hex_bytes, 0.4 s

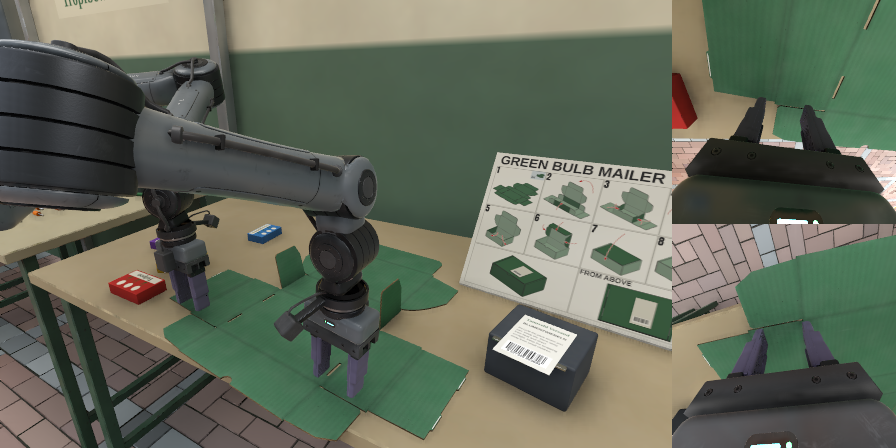R -8 422 471, -6 100 4, -79 -8 60, 50. L -291 421 688, 6 100 -5, 79 -8 -60, 50. Base. Camera 458, -1 37 93, 100 3 0

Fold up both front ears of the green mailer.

95478C8EA80080080076B6B37858E880080080077F800800800
